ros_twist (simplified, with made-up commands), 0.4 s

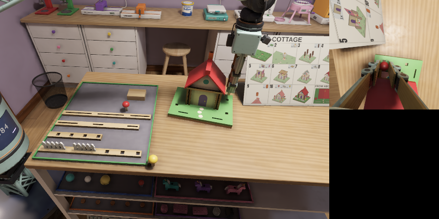R 1057 204 101, -1 0 -100, -20 -98 1, 28. Camera 806 -521 578, -3 75 -66, 100 6 2

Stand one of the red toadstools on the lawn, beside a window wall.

twist: {linear: {x: -0.002, y: 0.002, z: -0.010}, angular: {x: 0.00, y: 0.00, z: 0.00}}
gripper: {position: 0.000}
